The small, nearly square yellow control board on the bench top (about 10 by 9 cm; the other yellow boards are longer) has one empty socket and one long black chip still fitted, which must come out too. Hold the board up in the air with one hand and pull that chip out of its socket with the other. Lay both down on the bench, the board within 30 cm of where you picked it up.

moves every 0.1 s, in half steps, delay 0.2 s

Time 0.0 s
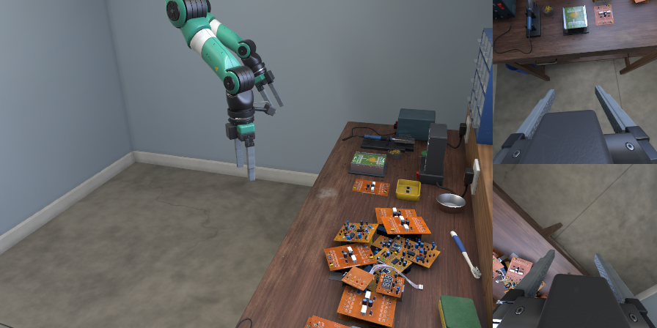C525 R493625507501600500466501594080e461521538 L524624637544588482462500407080e452532666

hold
B501497498
B502490493
B504480487
B507470481
B509460474
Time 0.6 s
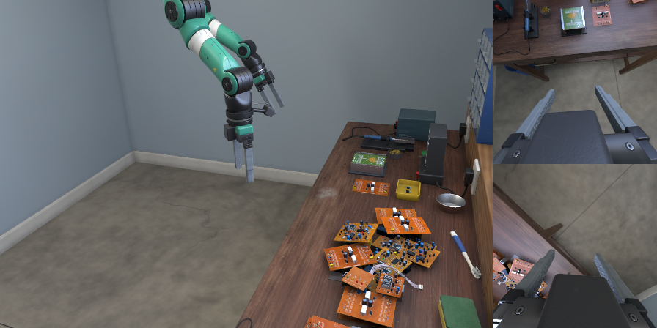C525 R490625503501600500468501595080e458521534 L524624631544588481460500408080e452532662

B510452469
B511445465
B513440461
B513436458
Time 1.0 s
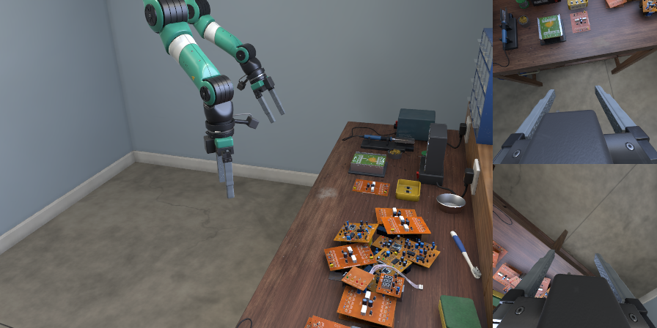C525 R479625483501600499475501597080e451521520 L522624609542588478454500411080e453532648

B513434457
B513433457
B513434457
B513437458
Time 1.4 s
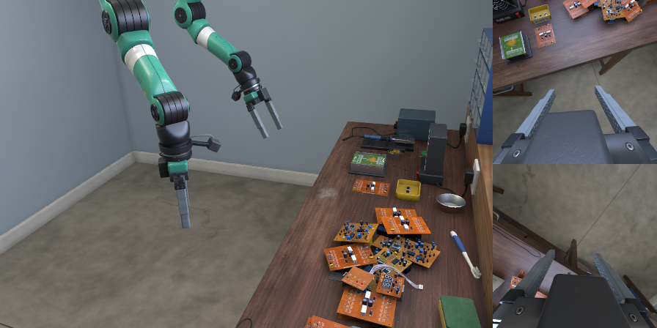C525 R456625452501600499487501599080e434521493 L515624572539588473443500418080e451532620

B512441461
B511446465
B510453469
B509461474
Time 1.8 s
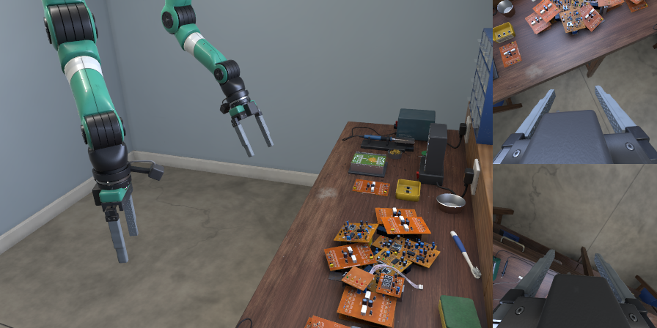C525 R431625426501600499499501600080e413521468 L503624537536588468433500426080e446532592

B507470480
B504480487
B502490493
hold
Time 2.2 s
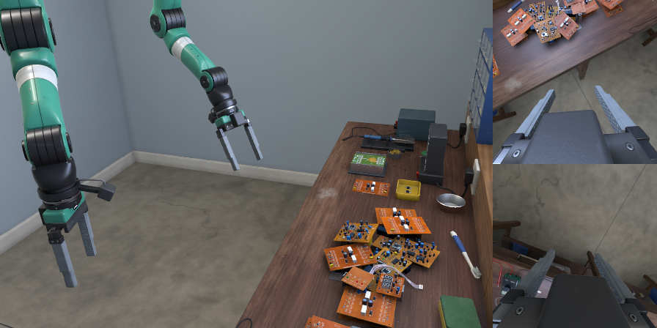C525 R413625411501600499507501600080e396521452 L494624516533588465428500431080e441532573

hold
hold
hold
hold
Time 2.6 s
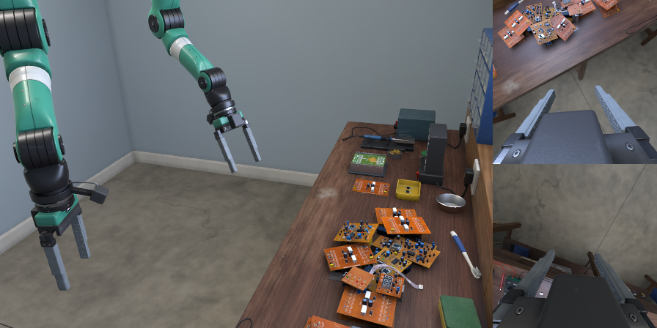C525 R413625411501600499507501600080e395521452 L494624516533588465427500431080e440532572

E507501
E527503
E555506
E586509
E615512
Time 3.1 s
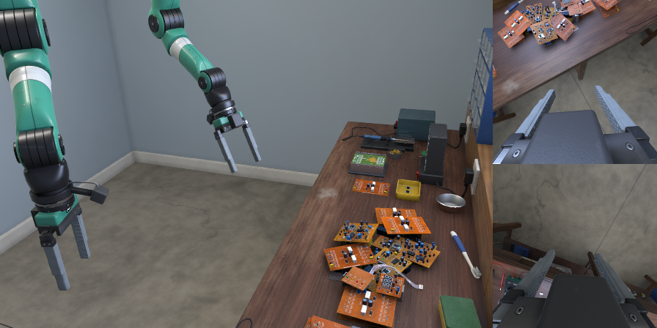C525 R412625411501600499507501600080e395521452 L494624516533588465428500431080e440532572

E638515
E654517
E662518
E660517
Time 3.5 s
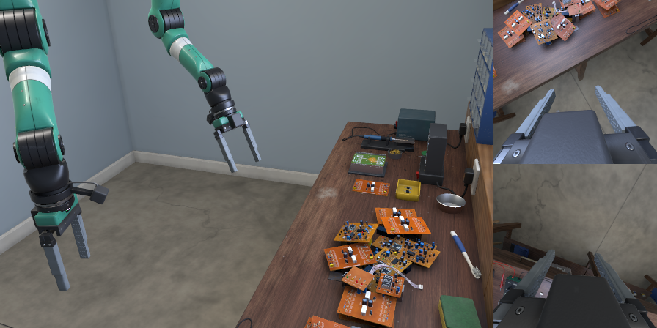C525 R412625411501600499507501600080e395521452 L494624516533588465428500431080e440532572

E650516
E632514
E606512
E575508
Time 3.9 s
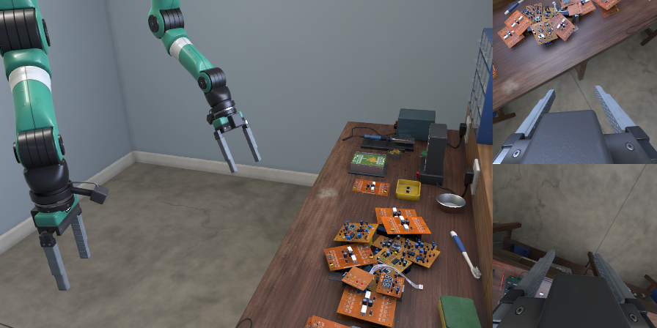C525 R412625411501600499507501600080e395521452 L494624516533588465428500431080e440532572

hold
hold
hold
hold
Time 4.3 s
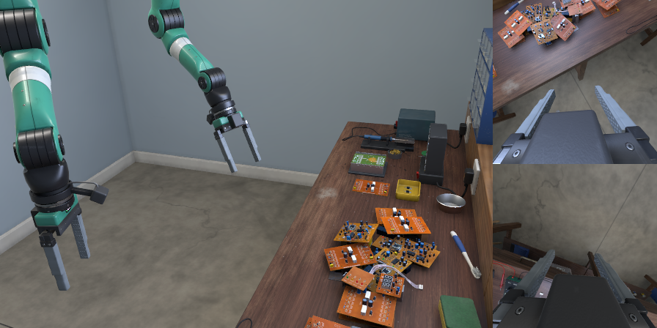C525 R412625411501600499507501600080e395521452 L494624516533588465428500431080e440532572

hold
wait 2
R515496490496490498500 L507494491499506494500
R532490481490478497500 L514486482497510488500
R549484473485466495500 L523480471496516484500
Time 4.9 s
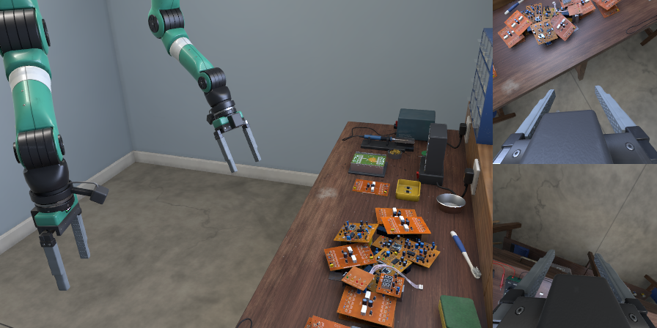C525 R412625411501600499507501600080e395521452 L494624516533588465427500431080e440532572

R561480468481460494500 L527476467496520480500
R567478467479456494500 L529472465496522478500
R571476468479454494500 L529470465496522476500
R574474472479452494500 L528468463496522476500
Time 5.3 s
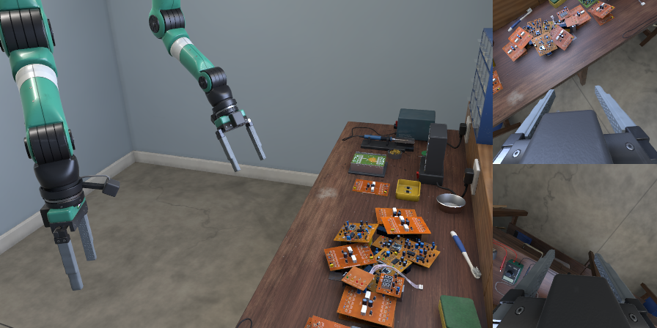C525 R421622406505599490487510599080e398522454 L498620511538583460421507439080e441532572

R576472472477452494500 L528468463496522476500
R578470476477454494500 L526466463495522474500
R578470480477454494500 L525466465495522474500
R579468486479454496500 L525466465495522474500
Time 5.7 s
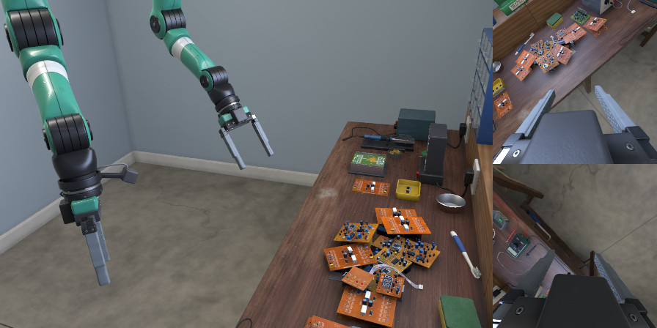C525 R433618402512597481463522590080e401522456 L503615505543577453416516448080e442533571

R577466490480452498500 L524464463495522474500
R578466496480452498500 L524462463495520474500
R578466500480452498500 L523462465497520474500
R577464504480452498500 L521462466497520474500
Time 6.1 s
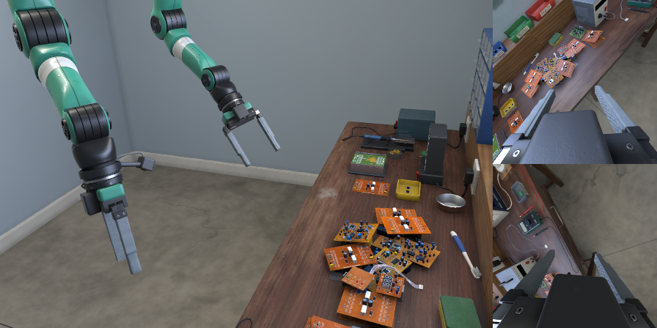C525 R444614400518595475444531577080e403522458 L506611500547571447413526457080e442533570

R577464508480452500500 L521460466497518472500
R577462510478454500500 L519460468497518472500
R578462514478454500496 L519460470497518472494
R578460518478454498500 L519458470497516472500
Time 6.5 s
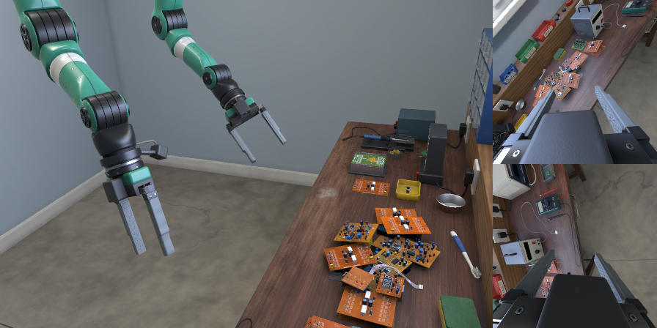C525 R458607401527591469425540553080e406523461 L510604494552562441414540467080e443533570

R578460520478454498493 L519458472499516470490
R579458522478454498500 L519456472499514470500
R579456524476454500497 L519456472499514470495
R577456528476454500500 L521454474499512470500
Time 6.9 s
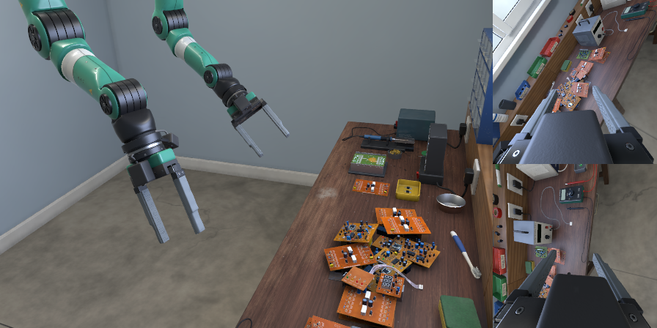C525 R468602404534588466416544531073e407523463 L513598491555554436418551473070e444533569

R578454532476454498497 L522454476499512470495
R576454536476454498500 L522454478501512468500
R574454539474454499496 L520454480501510468495
R573452541474456499500 L522454484501508468500
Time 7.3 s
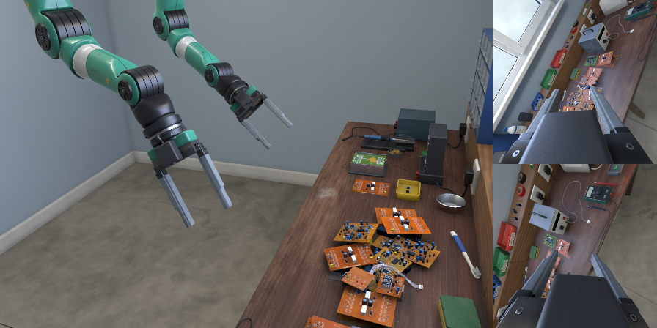C525 R481595408543583465412547503067e409524466 L516591487558545432426564479060e444533568

R571450545474456499497 L523454486501506468496
R571450547472456499500 L525454487503506468500
R570450551472456499497 L525456489505504467495
R566450555472456499500 L525456493507500467500
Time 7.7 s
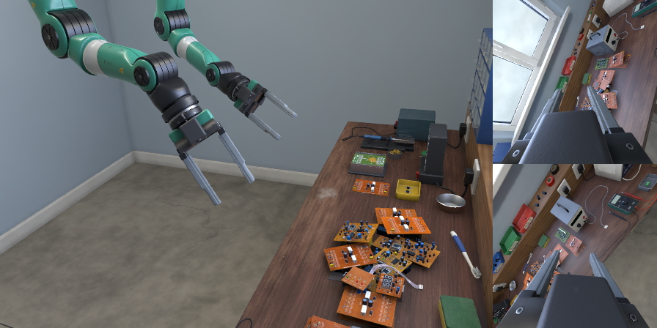C525 R492587415552578465415546475060e411524470 L520584484562535430438576482051e445533568

R565450560472456499497 L528458497507498467495
R561452562472456499500 L528460501509494469500
R559452564472458499497 L530462503511492469495
R555450569472458499500 L529466507513490470500
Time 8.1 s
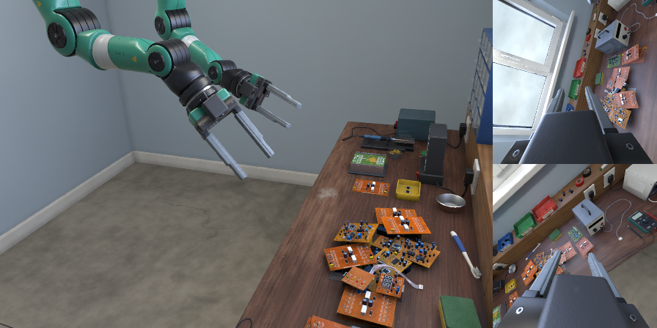C525 R502579424561572466424540448054e412524473 L524577483567525430452587486041e446533567

R554450571472458499497 L529468509513490472496
R552448573470458499500 L530474513515490474500
R550448575470458497497 L530478515516490476496
R546448580470458497500 L530482519518488478500
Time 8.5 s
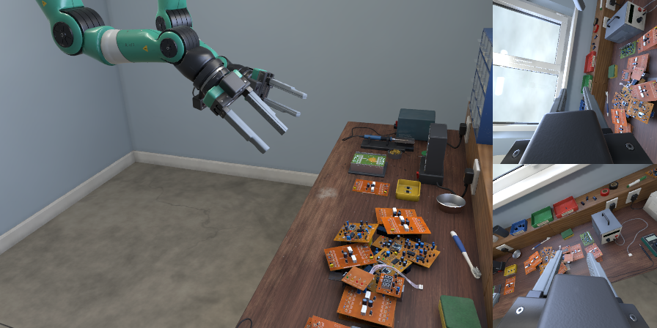C525 R512570436569566471441529424048e413524477 L529571484574518435468594491032e447533566

R542448580470458497500 L528486519518488480500
R541448582467460495500 L526490521520488484500
R537448583467460495500 L526496521521488486500
R532450579469462495500 L522500522521488488500
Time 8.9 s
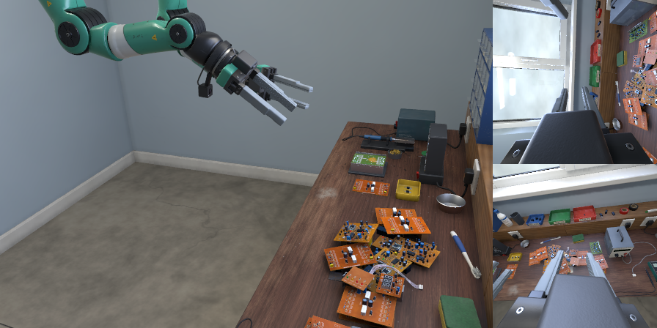C525 R518563447575561476458517411045e413524480 L533568487579516441478598497028e447533565

R528456572473468495500 L520502518519490490500
R517468550481478496500 L511502513514492495500
L507502507508496497500
hold
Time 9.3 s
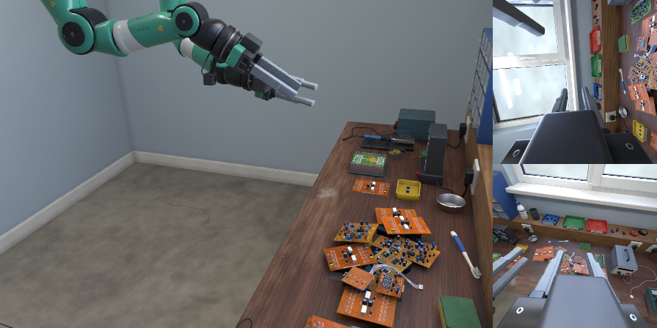C525 R523555459581555482476502403045e413525483 L537568490583517447484599507028e448533565

R502498502
hold
hold
Re502506500 Le498508502
R500504500 L500504500
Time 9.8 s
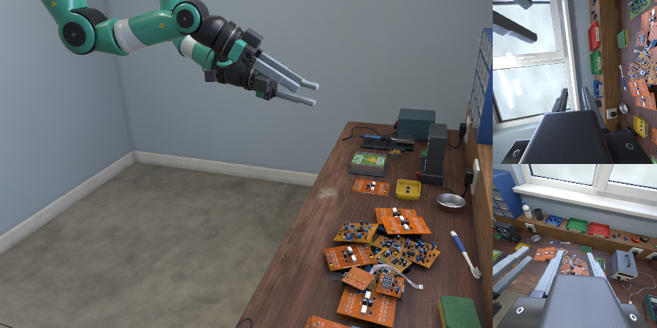C525 R524554462582554483480500402045e413525484 L537568491584517449485598509028e448533564

R500510500e500516500 L500512500e498516502
R500520500e500522500 L500520500e500522502
R500530500e500532500 L500530500e500532500
R500540500e500542500 L500540500e500542500
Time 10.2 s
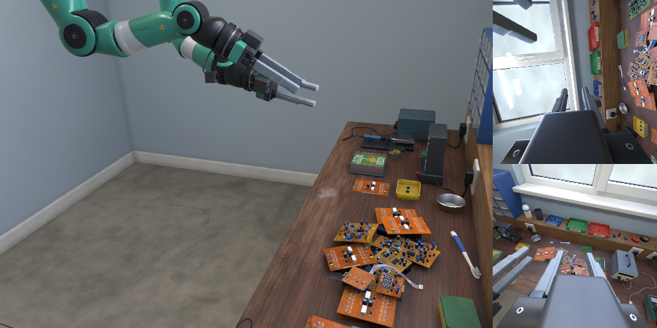C525 R524555462582554483480500402045e413527484 L537570491584517449485598509028e448535564

R500550500e500550500 L500550500e500550500
R500558500e500556500 L500560500e502556500
R500568500e500558500 L500568500e502558498
R500566500e500558500 L500568500e502558498
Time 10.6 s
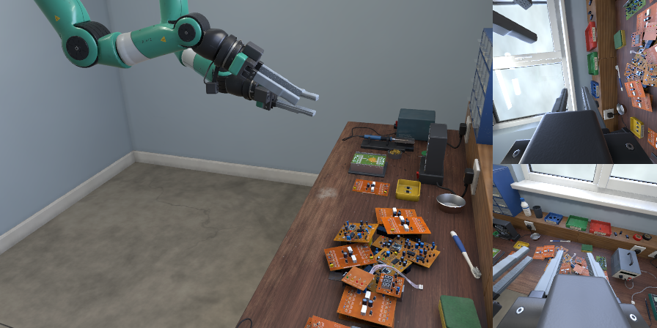C525 R524562462582554483480500402045e413532484 L537576491584517449485598509028e448540565

R500566500e500558500 L500566500e502558498
R500560500e500558500 L500560500e500558500
R500558500e500558500 L500558500e500558500
R500558500e500558500 L500558500e500558500
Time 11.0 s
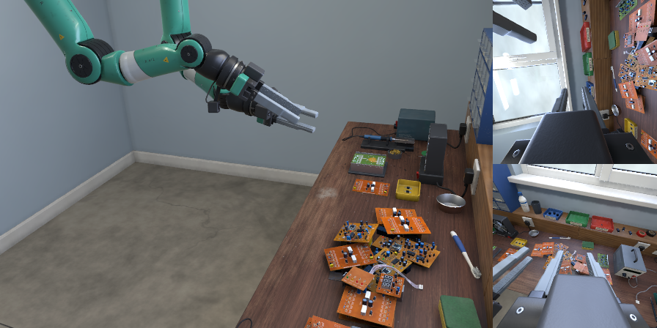C525 R524572462582554483480500402045e413541484 L537586491584517449485598509028e448549564

R500558500e500558500 L500560500e500558500
R500558500e500558500 L500558500e500558500
R500558500e500558500 L500558500e500558500
R500556500e500558500 L500556500e500558500
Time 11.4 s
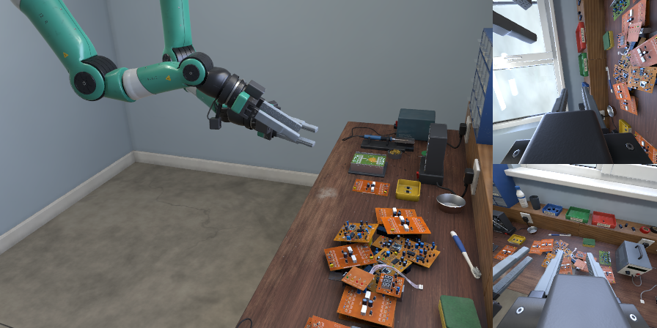C525 R524582462582554483480500402045e413552484 L537597491584517449485598509028e448560564

R500558500e500558500 L500558500e500558500
R500556500e500558500 L500556500e500558500
R500556500e500558500 L500556500e500558500
R500558500e500558500 L500558500e500558500
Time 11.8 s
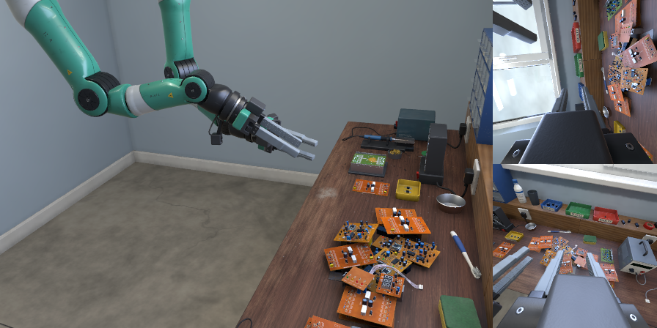C525 R524590462582554483480500402045e413559484 L537605491584517449485598509028e448567564

R500558500e500558500 L500558500e500558500
R500560500e500558500 L500560500e500558500
R500556500e500558500 L500558500e500558500
R500558500e500558500 L500558500e500558500
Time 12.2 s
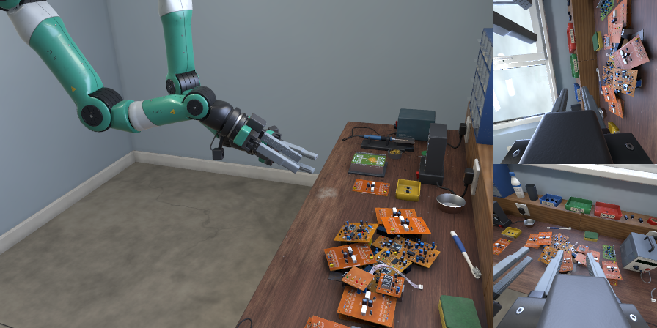C525 R524601462582554483480500402045e413571484 L537615490584517449485598509028e448579564

R500558500e500558500 L500558500e500558500
R500556500e500558500 L500556500e500558500
R500556500e500558500 L500556500e500558500
R500556500e500558500 L500556500e500558500
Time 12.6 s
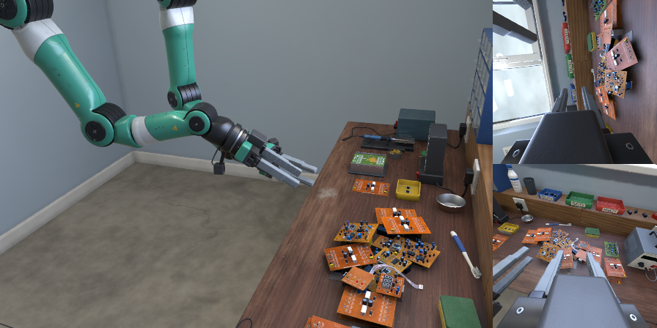C525 R524610462582554483480500402045e413580484 L537624490584517449485598509028e448588564

R500558500e500558500 L500558500e500558500
R500560500e500558500 L500560500e500558500
R500560500e500558500 L500560500e500558500
R500556500e500558500 L500558500e500558500
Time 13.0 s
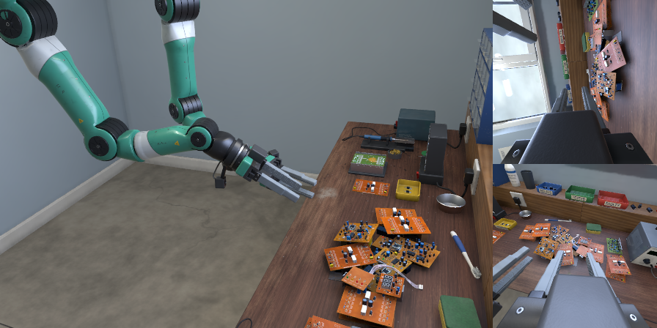C525 R524619462582554483480500402045e413589484 L537633490584517449485598509028e448597564

R500556500e500558500 L500558500e500558500
R500556500e500558500 L500556500e500558500
R500556500e500558500 L500554500e498558502
R500550500e502558500 L500550500e496558504
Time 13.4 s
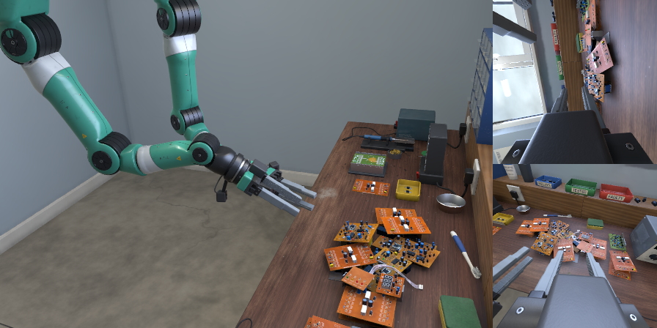C525 R524627462582554483480500402045e413596484 L537641490584517449485598509028e448604564

R500542500e502554500 L500544500e496554504
R500532500e502542500 L500534500e496542504
R500522500e500528500 L500522500e498528502
L500512500
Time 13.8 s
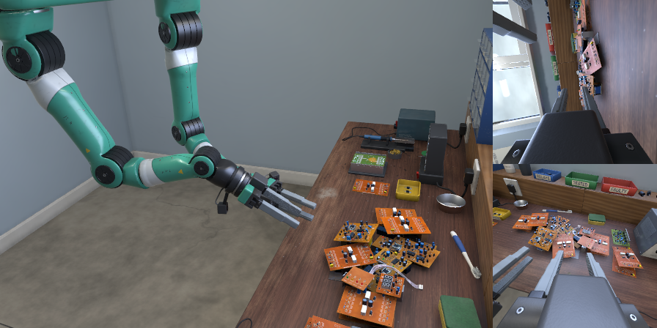C525 R524635462582554483480500402045e414607484 L537650490584517449485598509028e448615564

hold
R500504500
hold
hold
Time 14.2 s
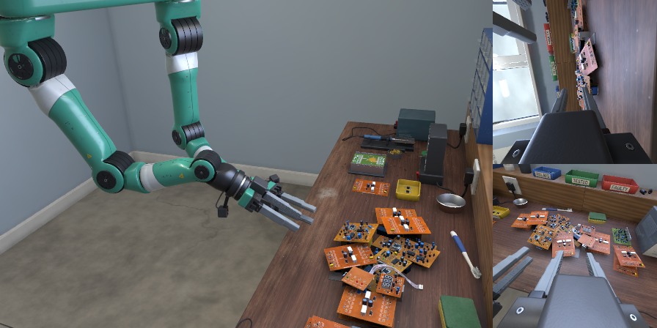C525 R524636462582554483480500402045e414608484 L537651491584517449485598509028e448616565

hold
L517520490
L536538478500498500500
L557554466
L566558459500496500500
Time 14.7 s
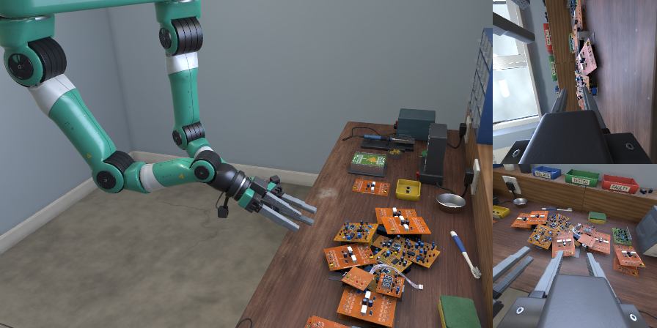C525 R524637462582554483480500402045e414608484 L538652490584517449485598509028e448617564

L566550459
L560538462
L553526466
L543518473
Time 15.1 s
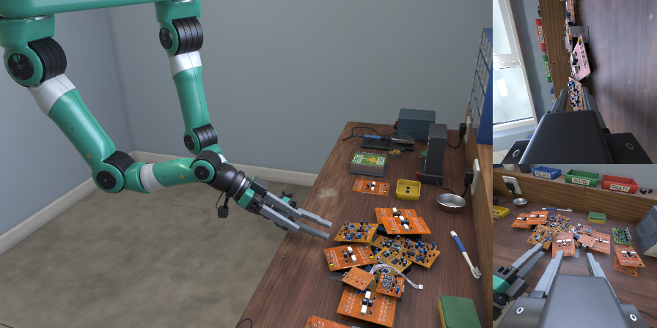C525 R524637462582554483480500402045e414608484 L548660484585517450486599508028e459616552

L528510481
L515506490
hold
hold
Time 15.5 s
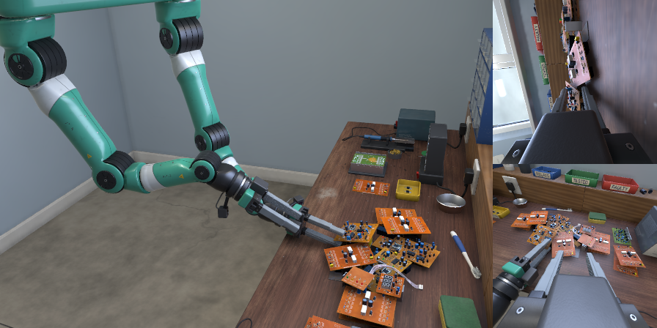C525 R524637462582554483480500402045e414608484 L555663480585517450485599508028e468613543

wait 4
L500502502
hold
hold
hold
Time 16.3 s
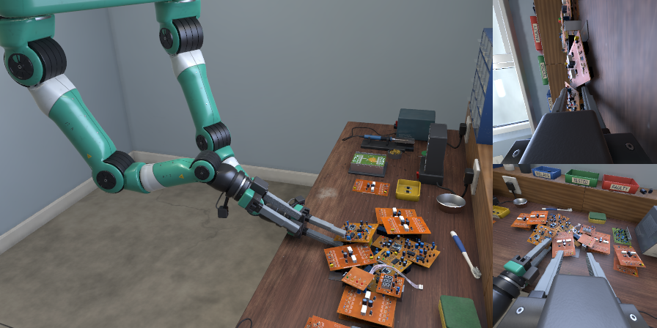C525 R524637462582554483480500402045e414608484 L555663480585517451485599509028e470613542

hold
L500494500500500496472
L500488500497500492500
L502478500493500489500
L500468500490500485500
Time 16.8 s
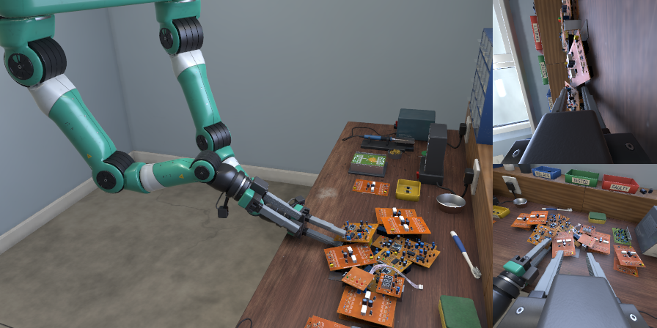C525 R524637462582554483480500402045e414608484 L555663480585516451486599508028e470613542

L500458500488502483500
L496456504490502483500
L497444510492506483500
R504496500500498498467 L492444521498512482500
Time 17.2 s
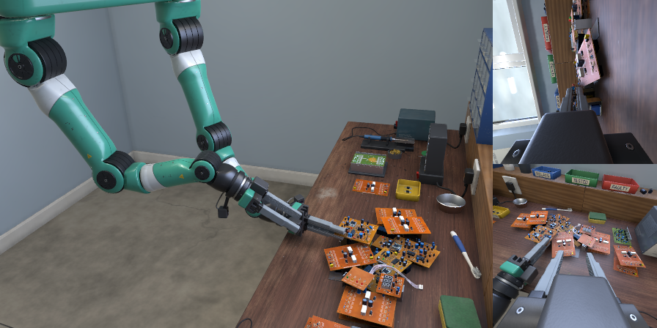C525 R524637462582554483480500402045e414608484 L555658480586507450494600504007e470612542

R517480508497498490500 L484456540506522479500
R532460517496494480500 L478468557511530475500
R549440531495492472500 L475480567515536474500
R559432544495488468500 L471490569517538474500
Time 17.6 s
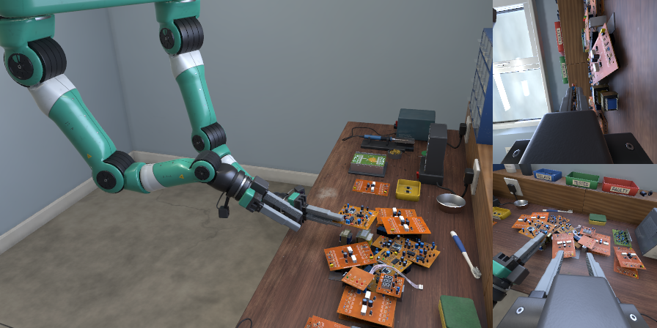C525 R525635462584552483481500402036e414608484 L554650484582498443505600503007e466615548

R559444564495486474500 L467496568519540474500
R555462581496482482500 L465500568520542476500
R550478595497478490500 L465502568520542476500
R545490604498478498500 L465502570520542476500
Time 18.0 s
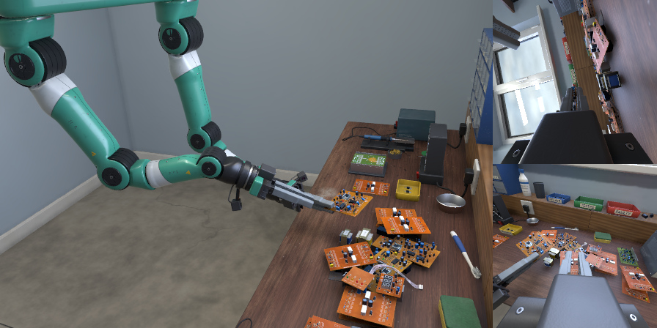C525 R534626469591539488487500401012e416607485 L550647495569492428521597509007e461616556

R538498611498476502500 L465500570520542476500
R532504613499476506500 L465500572519542474500
R520518615497476512500 L465498574519542474500
R512528613498476518500 L465498574517542474500
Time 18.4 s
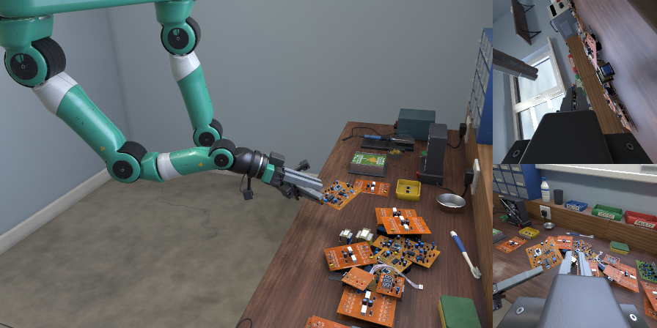C525 R540624486593537498499499400012e421604489 L544647506550493414536592513007e464616560

R500540613497476526500 L469496570516538476500
R491544609497476528500 L472496561514534478500
R486544600497478528500 L482496540
R483538586498482524500 L490496521505514491500
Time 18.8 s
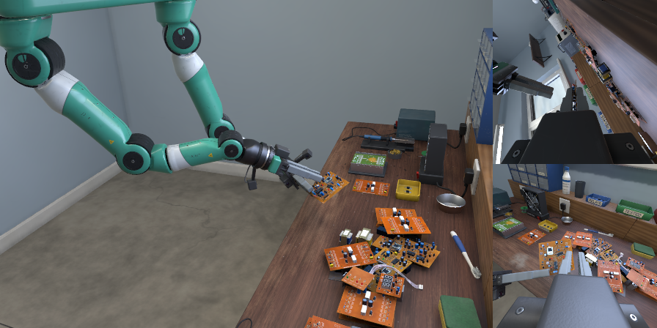C525 R542629504588546509512498401012e426601493 L539647517530496405551585513007e473614565

R488526558498488516500
R491514531499492510500
hold
hold
